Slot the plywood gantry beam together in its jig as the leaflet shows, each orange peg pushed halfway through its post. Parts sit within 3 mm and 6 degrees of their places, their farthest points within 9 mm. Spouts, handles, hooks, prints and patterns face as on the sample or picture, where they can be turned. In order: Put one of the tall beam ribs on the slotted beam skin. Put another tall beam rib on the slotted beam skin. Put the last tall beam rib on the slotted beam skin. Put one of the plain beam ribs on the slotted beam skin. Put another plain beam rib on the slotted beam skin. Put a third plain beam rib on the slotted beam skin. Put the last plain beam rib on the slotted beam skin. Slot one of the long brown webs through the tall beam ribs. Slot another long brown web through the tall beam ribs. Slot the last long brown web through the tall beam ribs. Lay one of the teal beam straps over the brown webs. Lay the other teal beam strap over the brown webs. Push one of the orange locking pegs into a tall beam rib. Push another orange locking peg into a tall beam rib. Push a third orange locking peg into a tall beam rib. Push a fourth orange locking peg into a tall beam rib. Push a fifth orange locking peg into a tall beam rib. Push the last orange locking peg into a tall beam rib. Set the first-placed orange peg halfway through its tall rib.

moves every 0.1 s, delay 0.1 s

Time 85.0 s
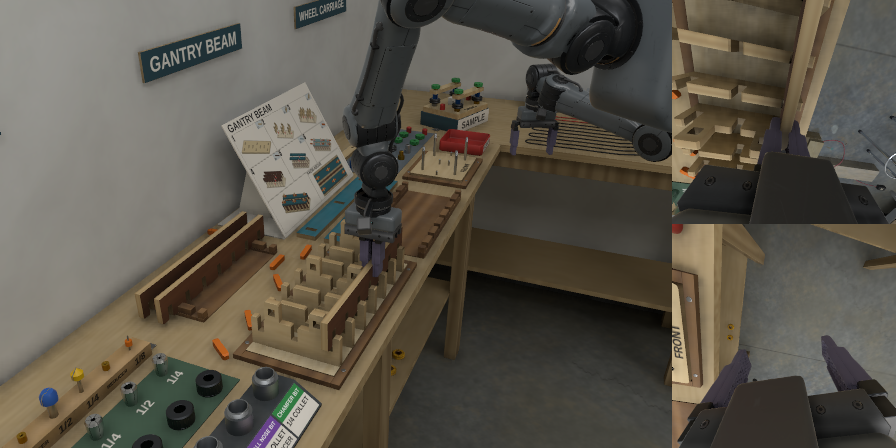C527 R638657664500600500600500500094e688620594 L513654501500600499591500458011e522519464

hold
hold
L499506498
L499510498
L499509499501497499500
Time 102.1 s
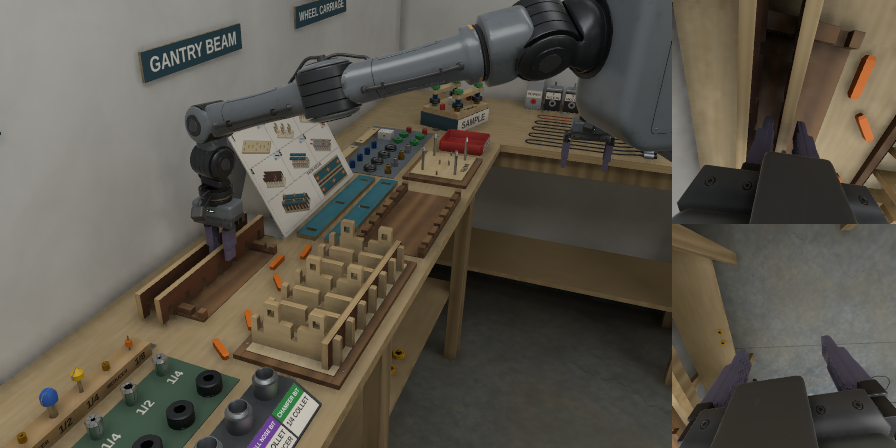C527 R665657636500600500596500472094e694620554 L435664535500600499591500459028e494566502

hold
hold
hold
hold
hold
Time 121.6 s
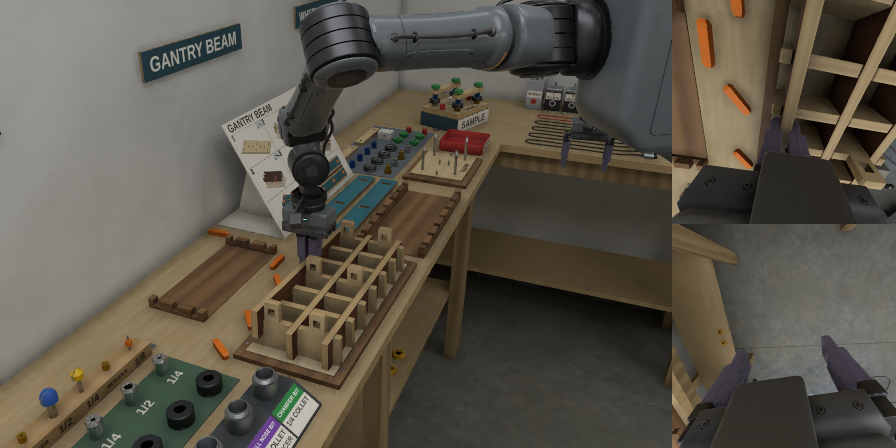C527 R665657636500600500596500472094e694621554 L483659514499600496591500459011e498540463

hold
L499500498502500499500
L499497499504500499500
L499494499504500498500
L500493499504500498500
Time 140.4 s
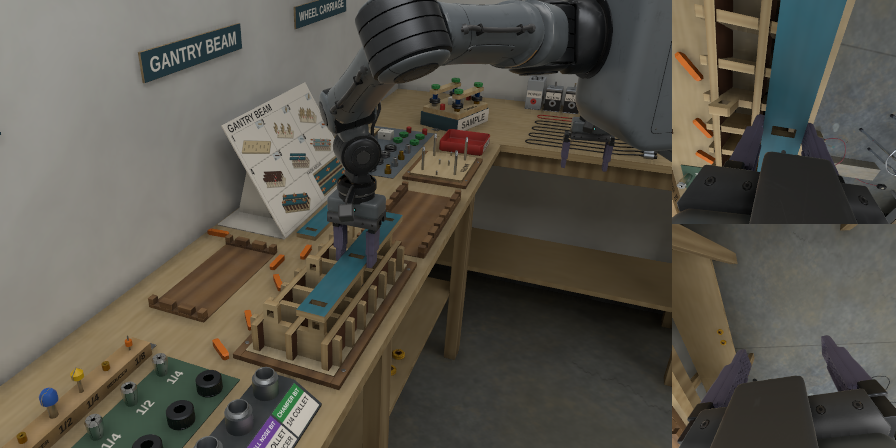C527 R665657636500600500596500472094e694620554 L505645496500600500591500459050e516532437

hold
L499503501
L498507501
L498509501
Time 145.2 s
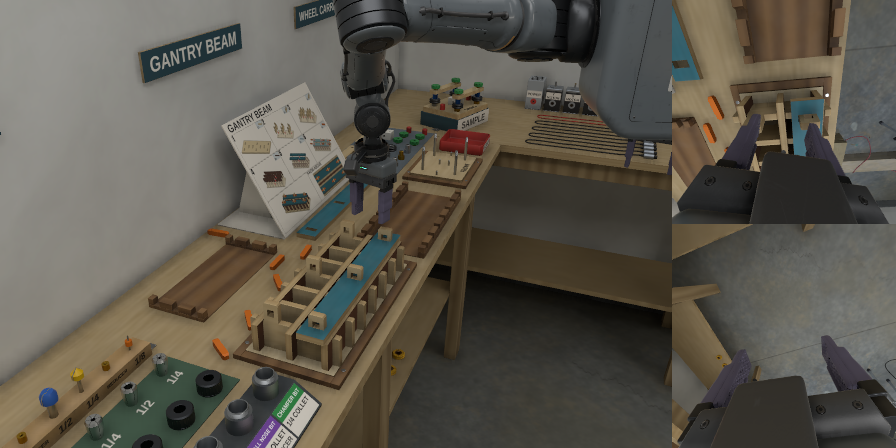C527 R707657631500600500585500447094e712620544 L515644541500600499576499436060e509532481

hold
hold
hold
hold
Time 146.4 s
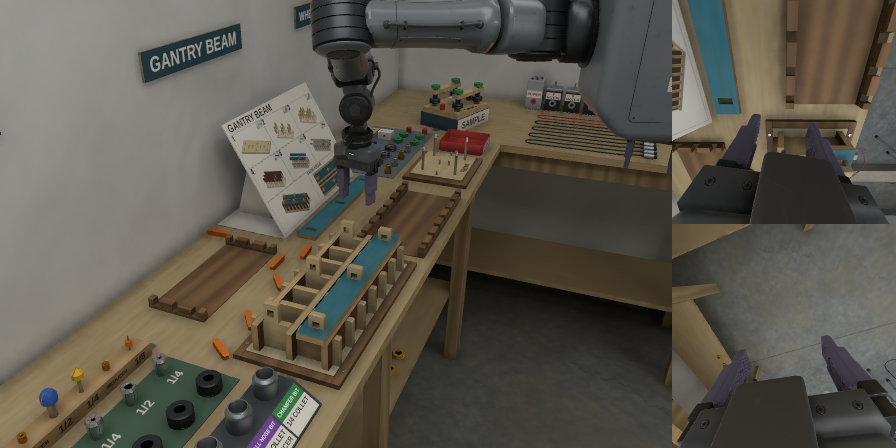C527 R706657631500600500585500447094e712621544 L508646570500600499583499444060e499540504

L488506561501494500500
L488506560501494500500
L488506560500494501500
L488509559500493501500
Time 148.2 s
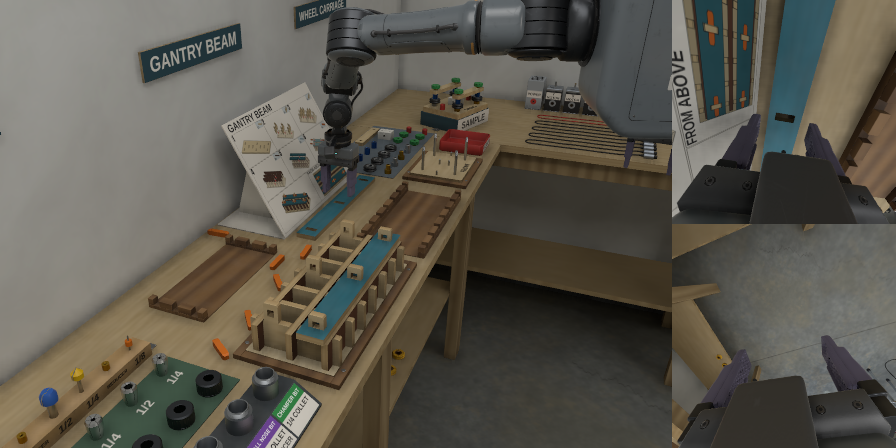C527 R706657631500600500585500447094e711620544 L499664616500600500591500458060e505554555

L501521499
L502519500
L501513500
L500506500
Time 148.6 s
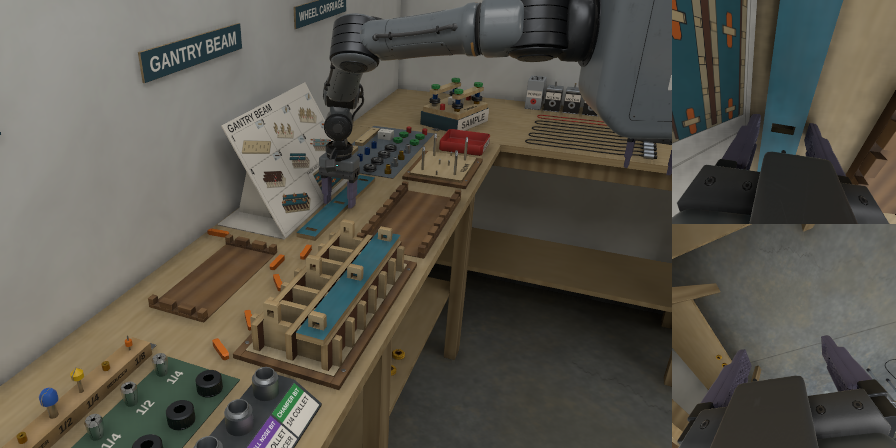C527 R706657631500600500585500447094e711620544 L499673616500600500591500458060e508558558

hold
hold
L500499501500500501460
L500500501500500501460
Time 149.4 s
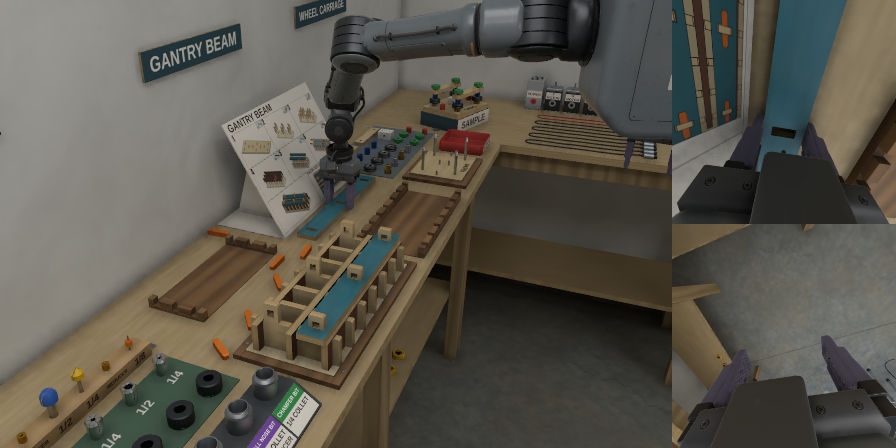C527 R706657631500600500585500447094e711620544 L499673616499600500591501458050e508558558

L500500500500500500490
L500500500500500500490
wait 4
L500492499
L499482497
L497470486
L496463473
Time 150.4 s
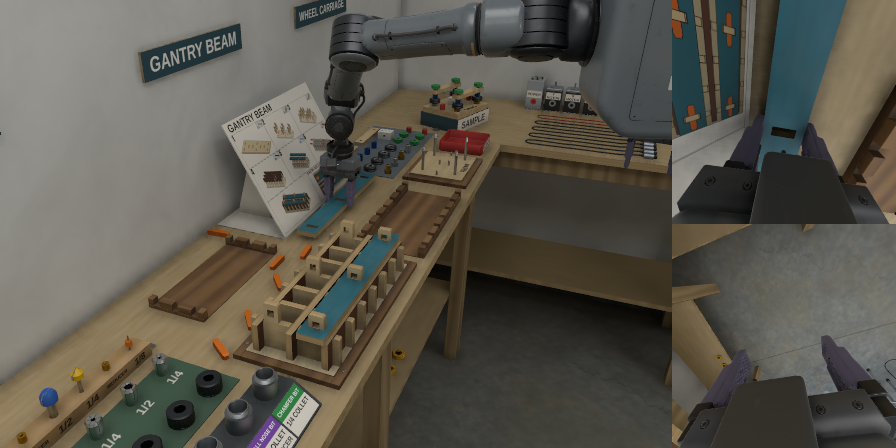C527 R706657631500600500585500447094e711620544 L499670615499600500591501458050e506556556

L494466458
L494473447
L494478442e489482441
L493479441e494485441
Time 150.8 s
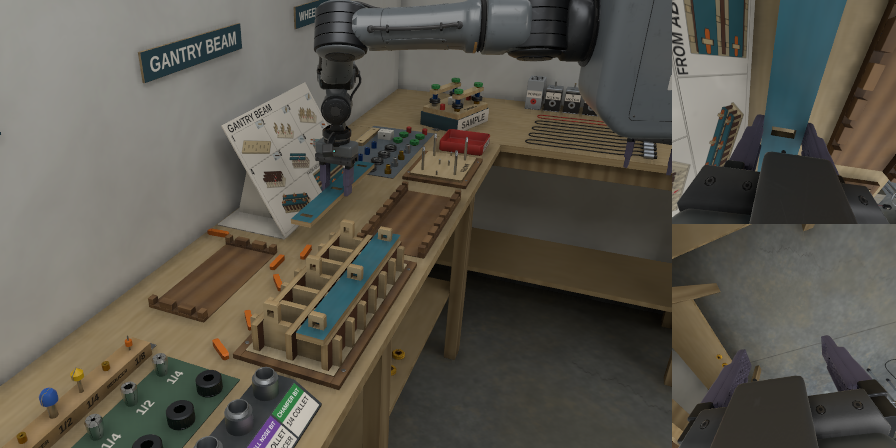C527 R706657631500600500585500447094e711620544 L497655598499600500591501458050e499547535

L493479442e499486439
L493479443500499499500
L493480442
L493480441
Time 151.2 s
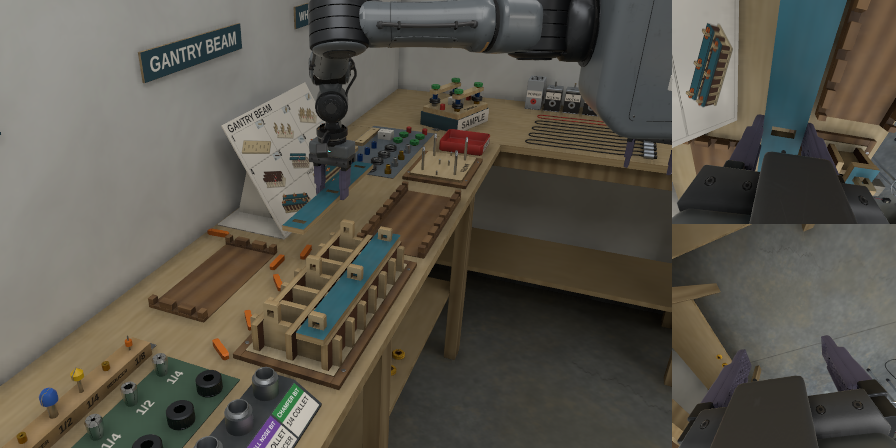C527 R706657631500600500585500447094e711620544 L494645569499600500591501458050e500538502

L493479442e519483445
L493479442e523484448
L493479443e527482451
L492479443e530480456
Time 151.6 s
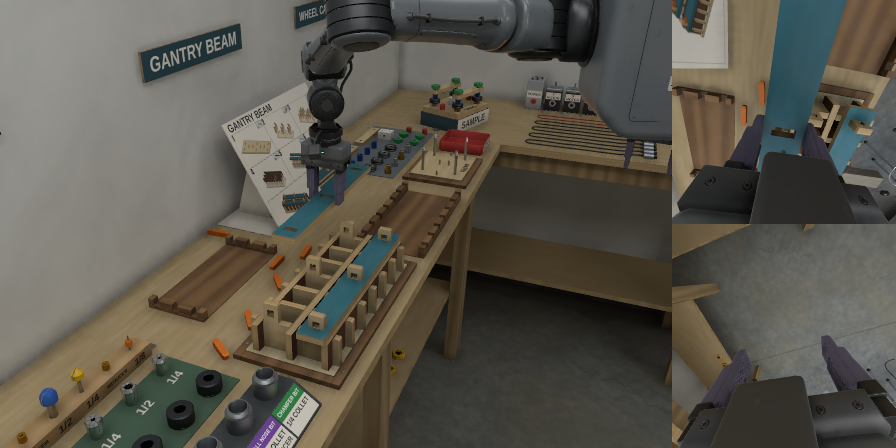C527 R706657631500600500585500447094e711620544 L491636543500600500591500458050e510530479

L492479442e534479458
L493480444e533477467
L495485459e522457494
L496491475e510438523
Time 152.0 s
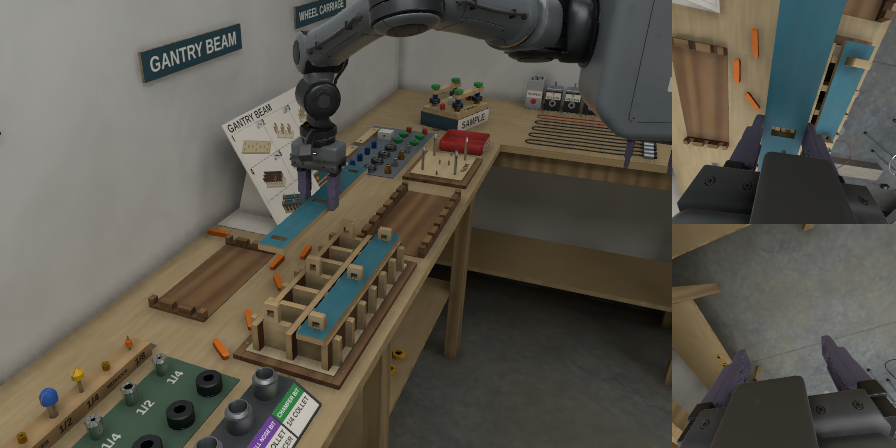C527 R706657631500600500585500447094e712620544 L488628521500600500591500458050e521523466

L497493483e505437540
L498493483e505447542
L498493482e505460538
L498495483e503475528
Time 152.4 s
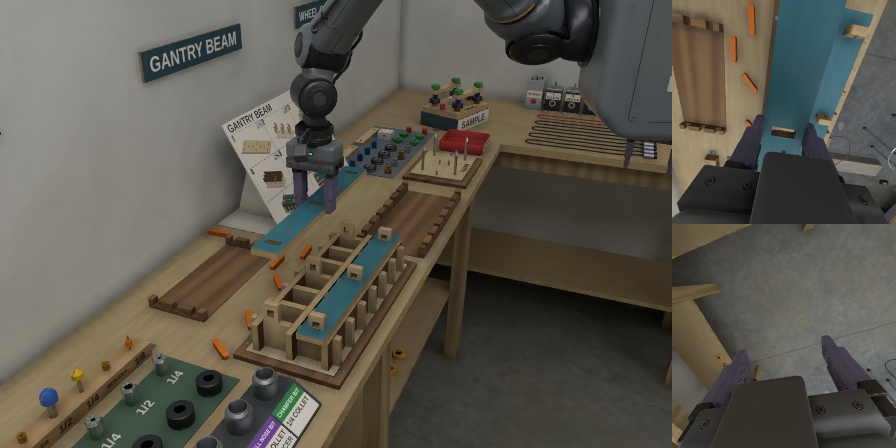C527 R706657631500600500585500447094e712620544 L487624511500600500591500458050e525494483

L498501486e500490516
L498505490e497498509
L499504495e497499508
Le498498507
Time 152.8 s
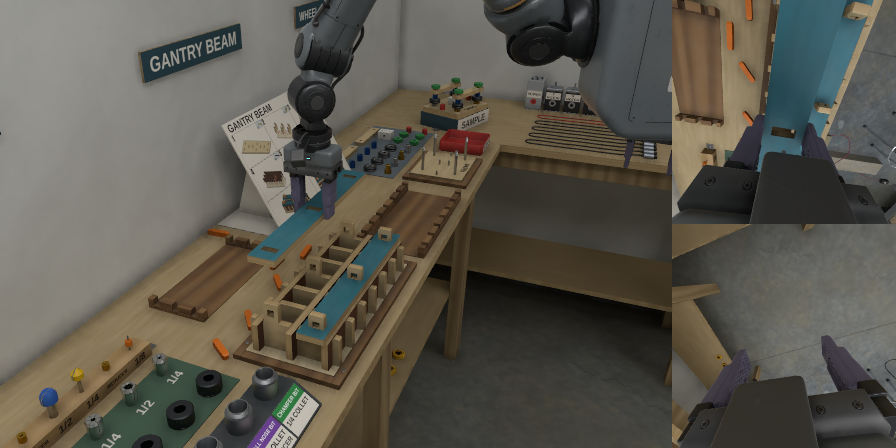C527 R706657631500600500585500447094e712620544 L486625506500600500591500458050e525491488

L500500500
hold
hold
hold
R500502500 L500501500
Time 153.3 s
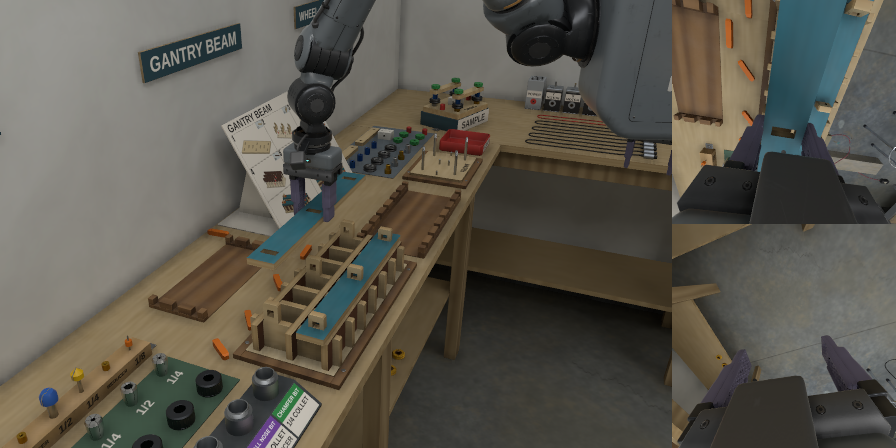C527 R706657631500600500585500447094e712620544 L486625505500600500591500458050e524491490

R500508500e500508500 L500507500e500507500
R500516500e500517500 L500515500e501516500
R500522500e500522500 L500522500e500522500
R500525500e499522499 L500525500e498524500
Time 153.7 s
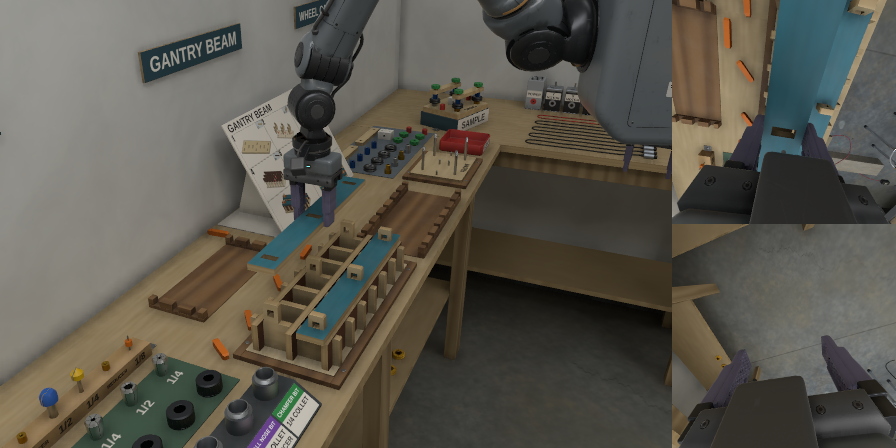C527 R706662631500600500585500447094e711626544 L486630505500600500591500458050e524497490

R500525500e499521499 L500524500e498523500
R500522500e500520500 L500521500e499521500
R500519500e500520500 L500519500e500519500
R500516500e501520500 L500516500e502517500
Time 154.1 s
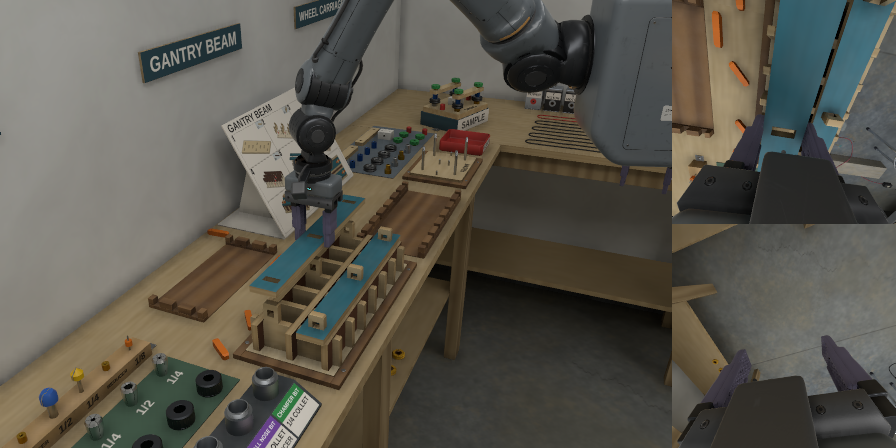C527 R706671631500600500585500447094e711633544 L486640505500600500591500458050e523505490

R500510500e502516501 L500510500e505512500
R500503500
hold
hold
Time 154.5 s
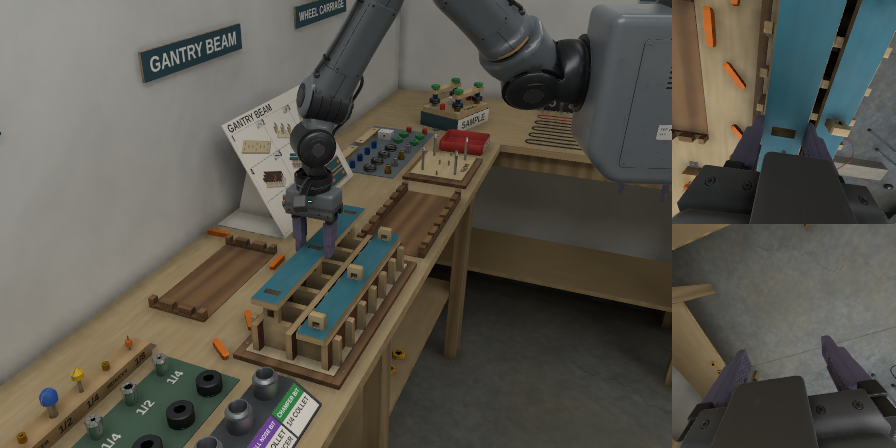C527 R706676631500600500585500447094e712640544 L486644505500600500591500458050e525510490

hold
hold
L498503501e496502504
L497507501500499500500e493503508
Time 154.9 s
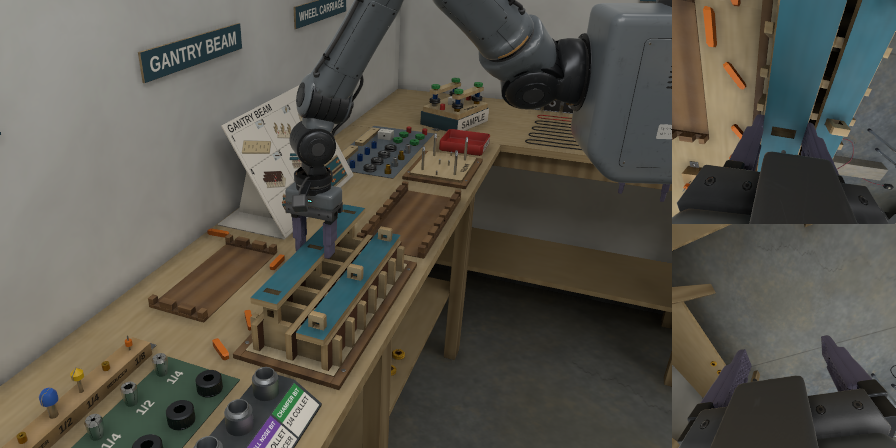C527 R706676631500600500585500447094e712640544 L486644505500600500591500458050e524510490

L498510500e492504510
L499511500e492505509
L500515500e490509506
L499519500500500501500
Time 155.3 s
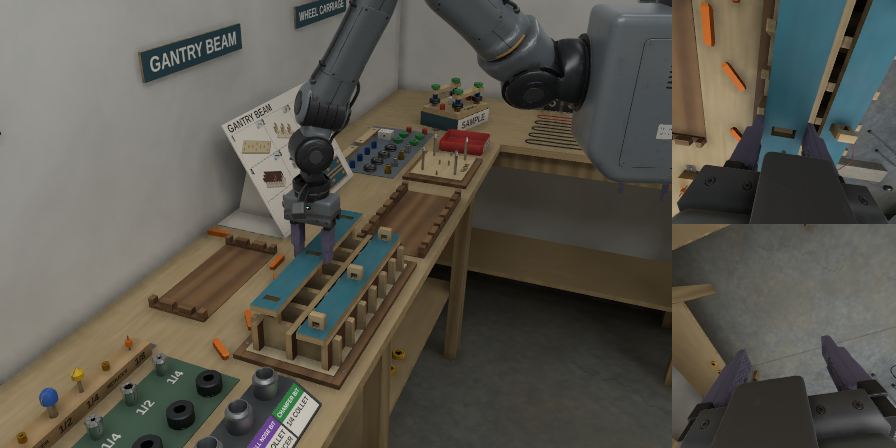C527 R706676631500600500585500447094e711640544 L485648505500600500591500459050e521512493

L500518500
L500514500
L500509500
hold
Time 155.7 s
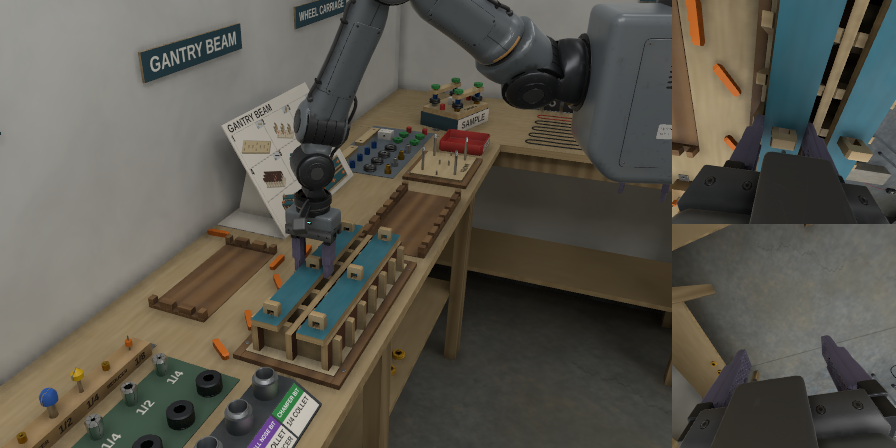C527 R706676631500600500585500447094e712640544 L485656505499600500591501459050e516517494

hold
L500500500
hold
hold
L500501500500500500510
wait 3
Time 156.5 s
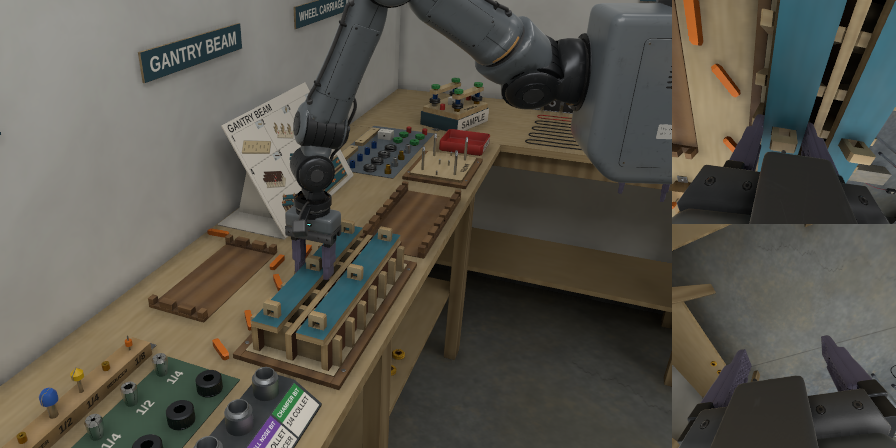C527 R706676631500600500585500447094e711640544 L485656505499600500591501459050e516517494

hold
hold
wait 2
L500492500
L499482501500500500486
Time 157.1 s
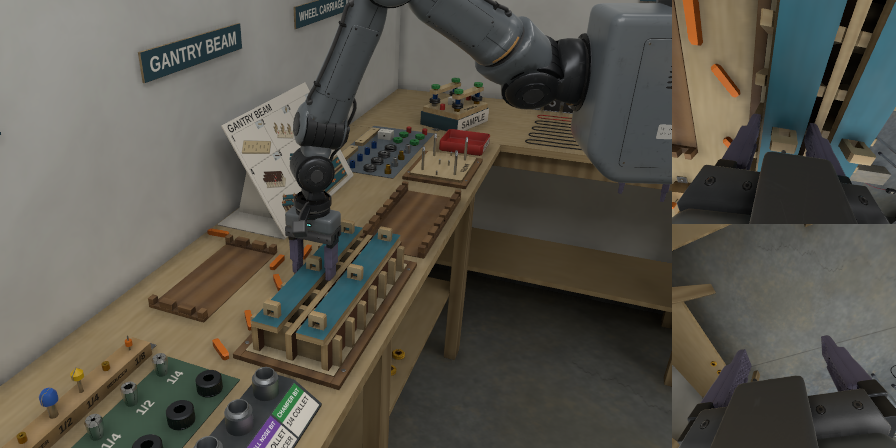C527 R706676631500600500585500447094e712640544 L485656505499600500591501459060e516518494

L493469508
L485463518
L474476531
L466494540500498500500
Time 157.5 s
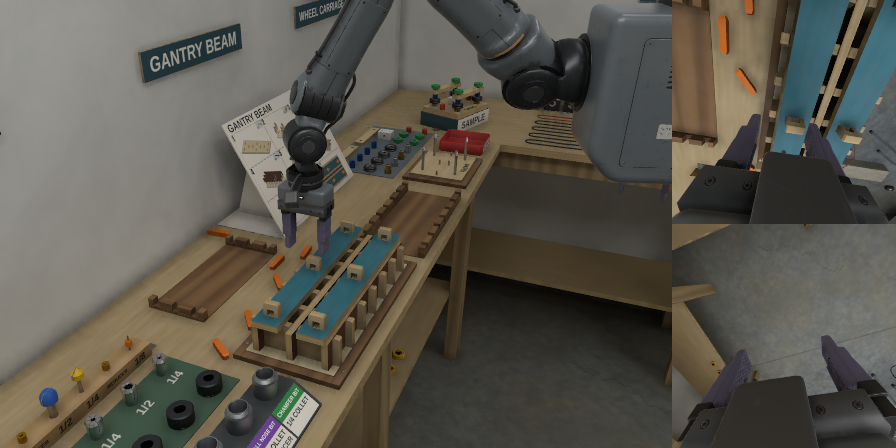C527 R706676631500600500585500447094e712640544 L481643511499600500591501459060e522510495

L468503540500489500500
L473504534500478500500
L475504529500469500500
L476504528500464501500
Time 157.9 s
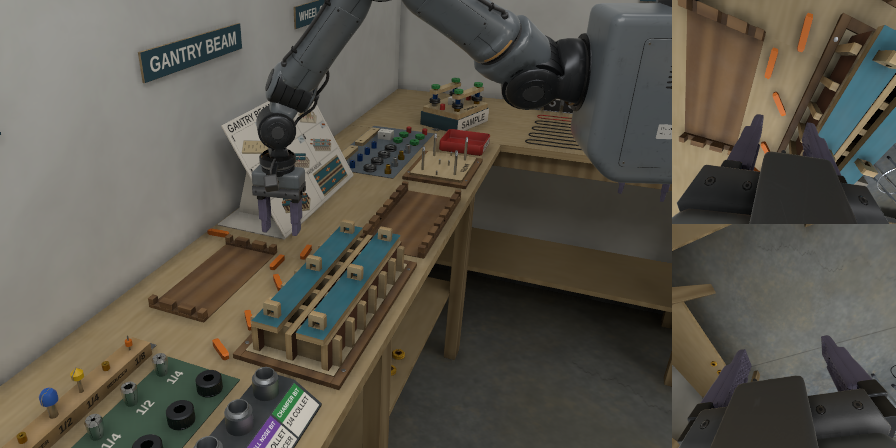C527 R706676631500600500585500447094e712640544 L467644527500600500598500481046e515516502

L476504529500462501500
L477504529501461500500
L477504528501461500500
L477504527500461500500
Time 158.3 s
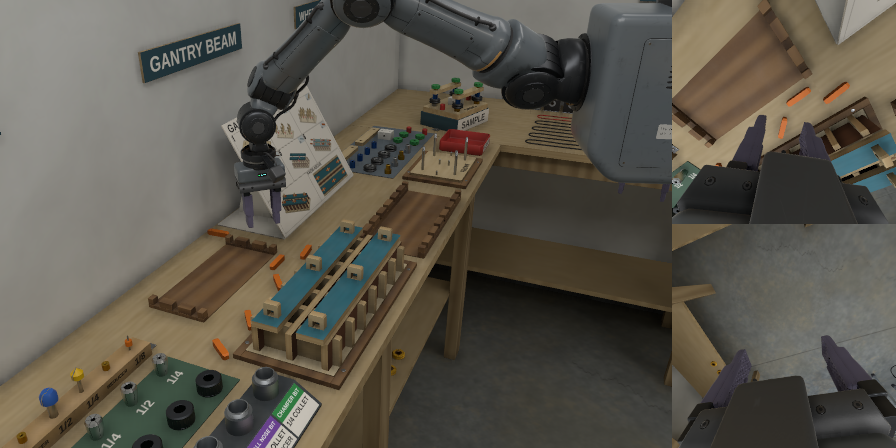C527 R706676631500600500585500447094e712640544 L455646541500600500589500545046e506529507

L476504528500461500500
L476504529500461501500
L476504529500464501500
L478504527500470500500
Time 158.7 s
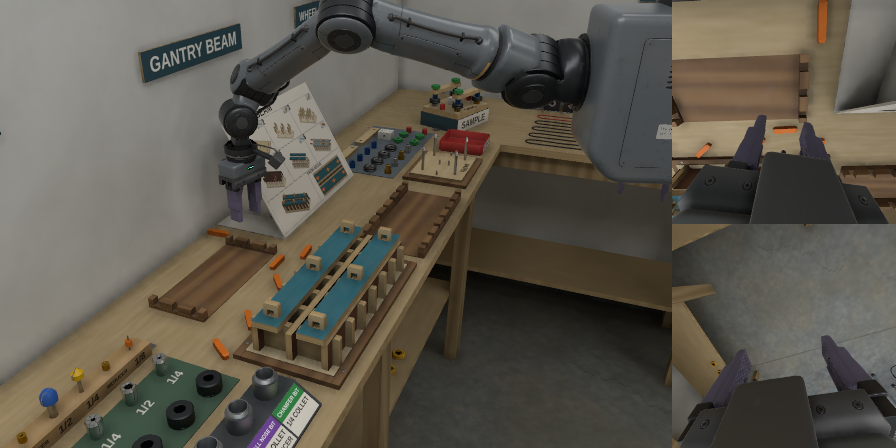C527 R706676631500600500585500447094e712640544 L446647552500600500555500584046e502538513

L485503518500482500500
L492502509
L495501504
L496501504
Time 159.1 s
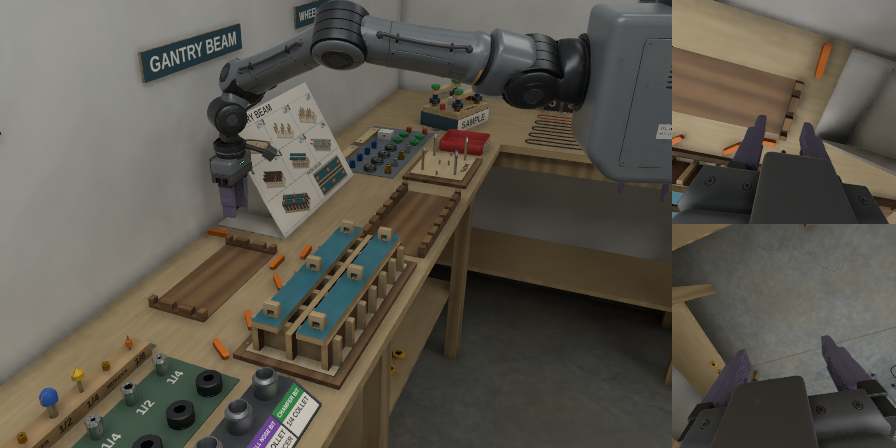C527 R706676631500600500585500447094e712640544 L440648559500600500535500594046e499547521

L496501505
L496501505
L496501505
L496500505
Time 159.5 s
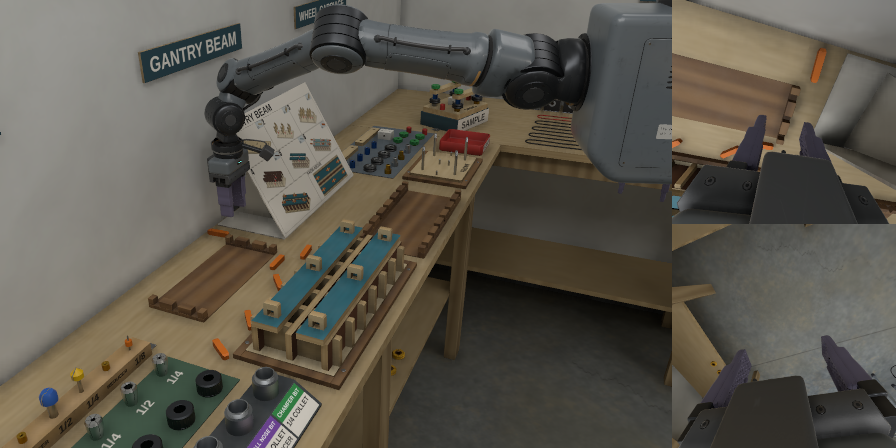C527 R706676631500600500585500447094e712640544 L438649561500600500535500594046e499550525

L496501505
L496501505
L496501504
L495501505
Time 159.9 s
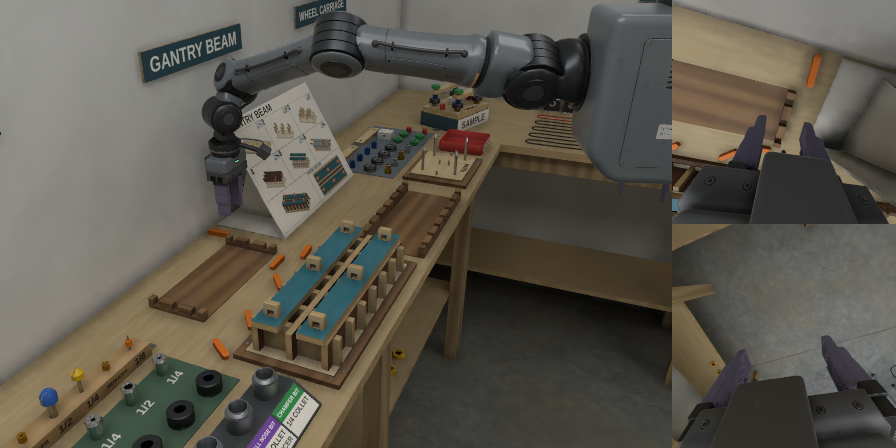C527 R706676631500600500585500447094e712640544 L437649563500600500535500594046e499552527

L495500506
L496501505
L496501504
L496500506
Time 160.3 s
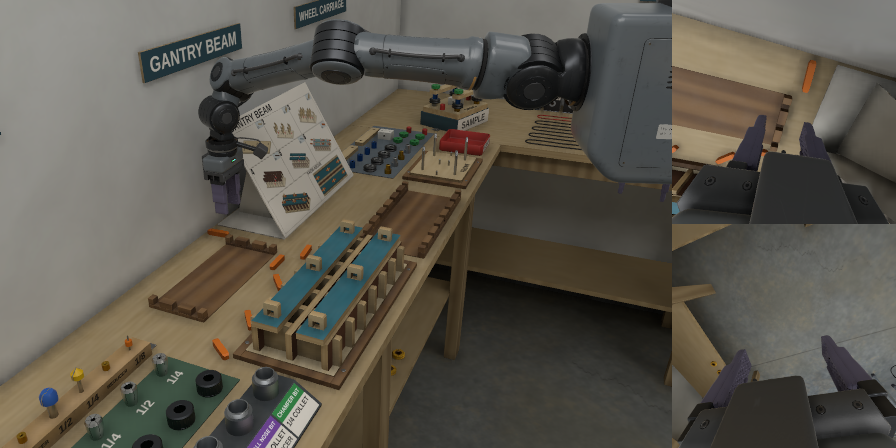C527 R706676631500600500585500447094e712640544 L435649565500600500535500594046e499556531

Re500500500 L496499507e501507512
L496501504e501503511
L495503502e501503511
L494507503500499501500e501500508
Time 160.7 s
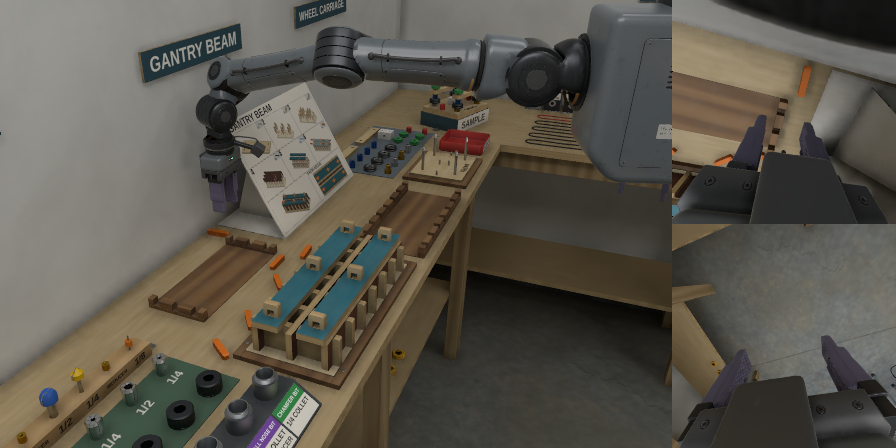C527 R706676631500600500585500447094e712640544 L433649567500600500535500594046e499560536

R500500500 L494509505
L495510507
L496510506500501499500
L495509506
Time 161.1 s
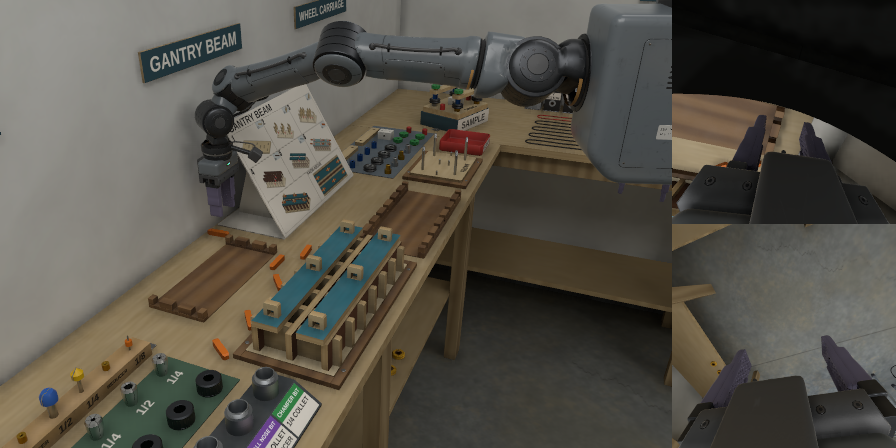C527 R706676631500600500585500447094e712640544 L431654570500600500535500594046e500559542

L494510505
L494510505
L495510505
L497512504
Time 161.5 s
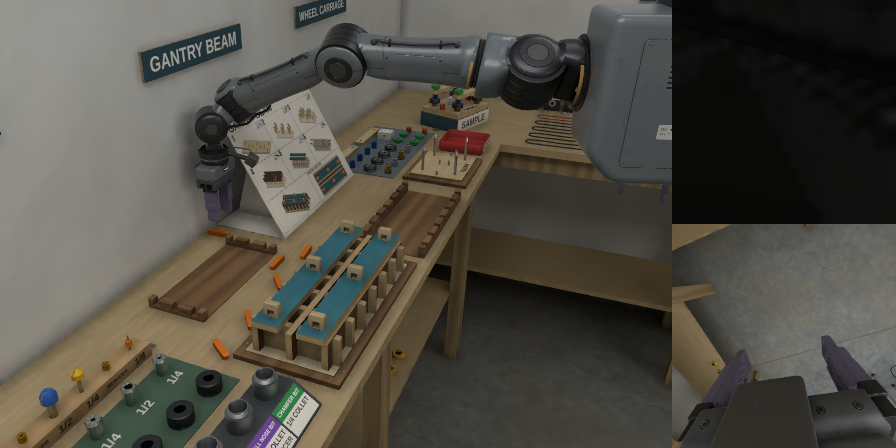C527 R706676631500600500585500447094e712640544 L429658572500600500535500594046e501561545

L498515502
L499512500
L499506500
hold
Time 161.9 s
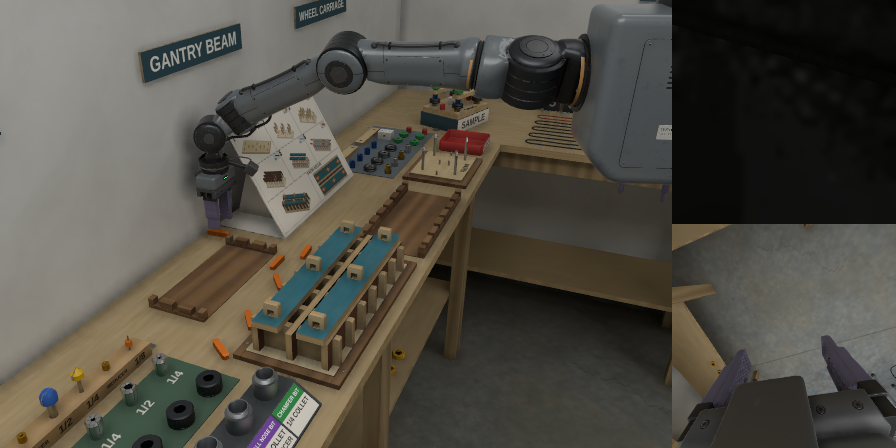C527 R706676631500600500585500447094e712640544 L429663573500600500535500594046e502564547

hold
hold
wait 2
L501503499
L501506499
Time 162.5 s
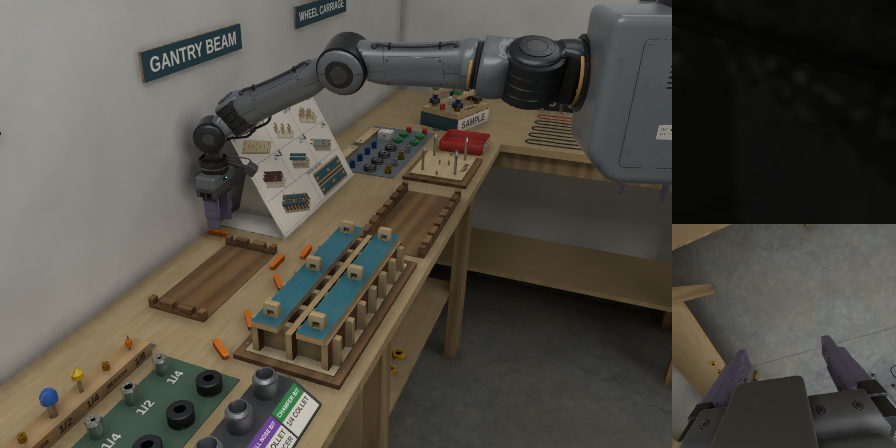C527 R706676631500600500585500447094e712640544 L428663573500600500535500594046e502565547

L500507499
L500506499500500501508e500495502
Le501496501
L501501500
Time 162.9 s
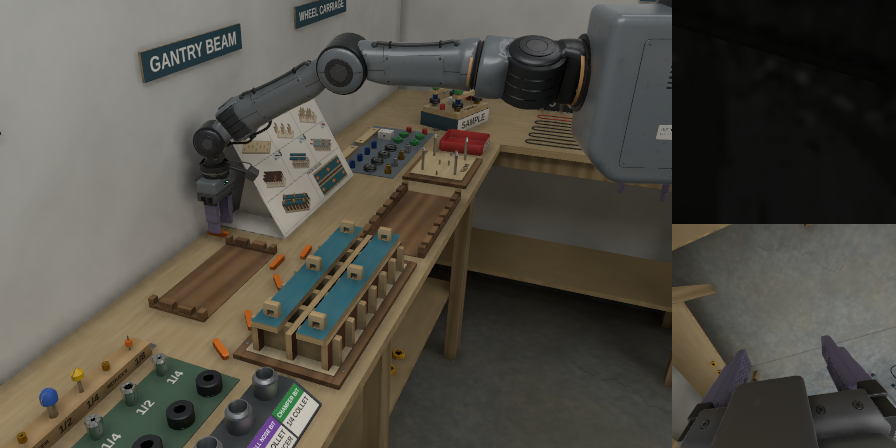C527 R706676631500600500585500447094e712640544 L429666573499600500535500594046e502564547

hold
L500500500
hold
hold
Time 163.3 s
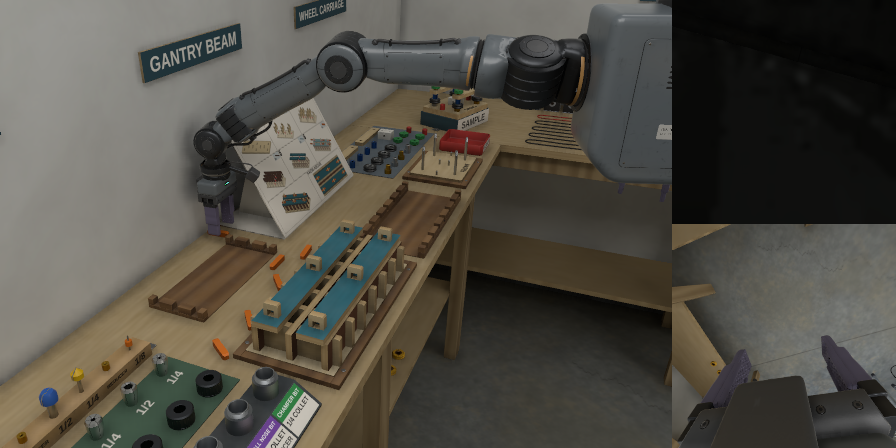C527 R706676631500600500585500447094e712640544 L429666573499600500535500594054e502564547

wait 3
R500502500 L500500500500500499500
R500505500e500504500 Le500502501
R500508500e500509500 L499500500e500500500
R500511500e501512501 Le500501499
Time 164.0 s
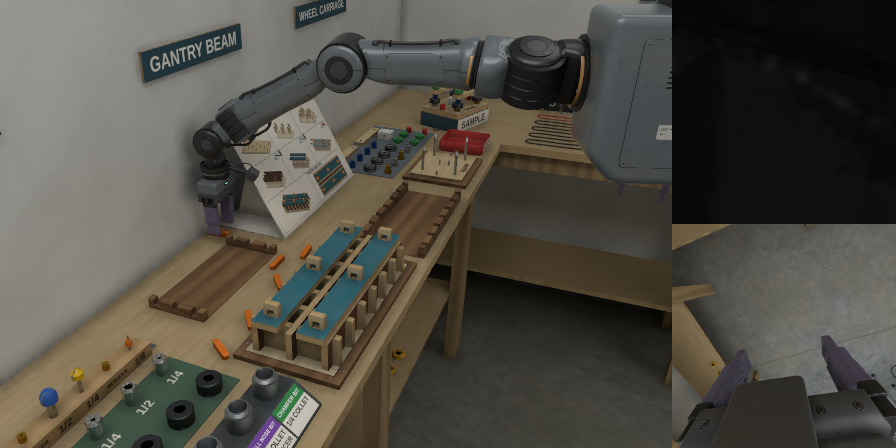C527 R706677631500600500585500447094e711640544 L429666573500600500535500594054e502564547

R500513500e501514501 L500499500e500501499
R500515500e500516500 Le500501499
R500517500e500517500 Le501502498
R500518500e500518500 Le501503498
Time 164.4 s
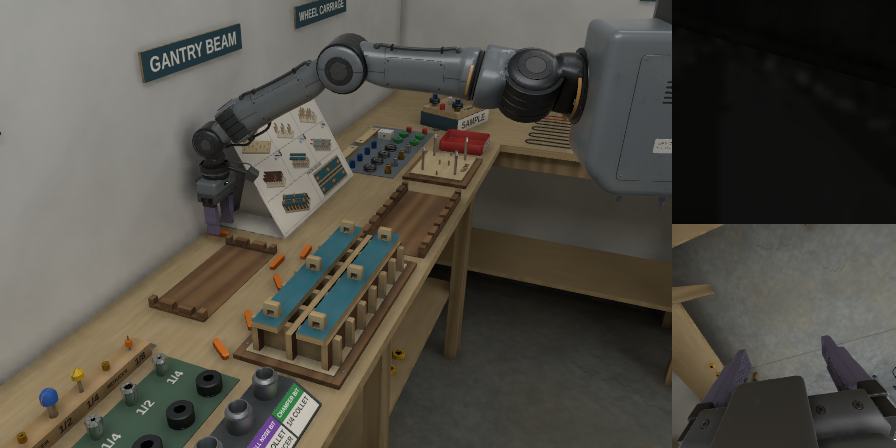C527 R706684631500600500585500447094e712648544 L429666573500600500535500594054e502565547

R500517500e500518500 Le501504499
R500517500e500517500 L500500500e501504499
R500516500e500516500 Le501504499
R500513500e500514500 Le501504499
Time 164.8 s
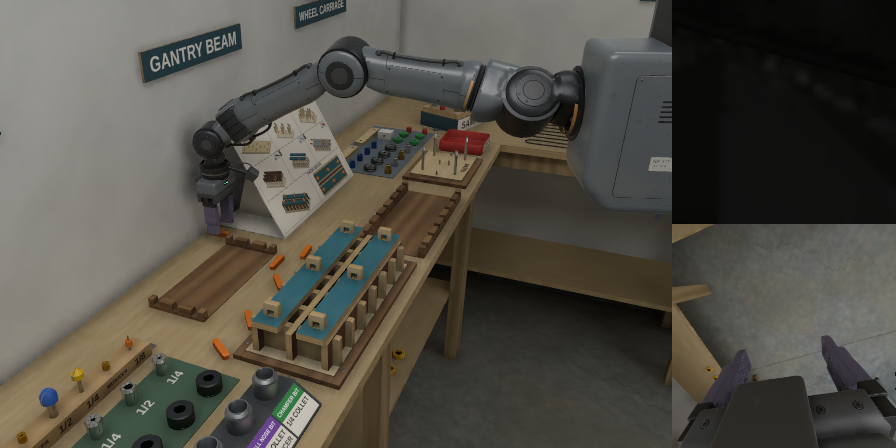C527 R706691631500600500585500447094e712654544 L429666573500600500535500594054e502566546

R500510500e500511500 L500500500e501503500
R500507500e500507500 Le501502500
R500504500e500504500
R500502500
